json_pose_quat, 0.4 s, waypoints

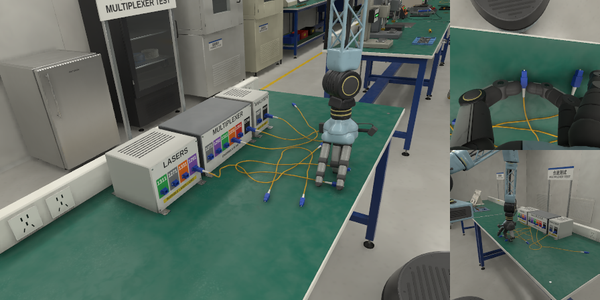R 505 1 2, -7 5 -100, 22 98 3, 7, tips 0 -18 156, 30 122 159, 0 12 158, -30 123 159. Camera 516 1005 585, 31 -83 -46, -95 -32 -7
{"arm": {"position": [0.505, 0.001, 0.002], "rotation": [0.037, -0.108, -0.993, -0.021], "gripper": 0.007, "thumb": [0.000, -0.018, 0.156], "index": [0.030, 0.122, 0.159], "middle": [0.000, 0.012, 0.158], "ring": [-0.030, 0.123, 0.159]}}

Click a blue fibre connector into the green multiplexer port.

{"arm": {"position": [0.505, 0.003, 0.002], "rotation": [0.038, -0.107, -0.993, -0.023], "gripper": 0.000, "thumb": [0.000, 0.004, 0.143], "index": [0.030, 0.110, 0.168], "middle": [0.000, -0.020, 0.135], "ring": [-0.030, 0.112, 0.167]}}
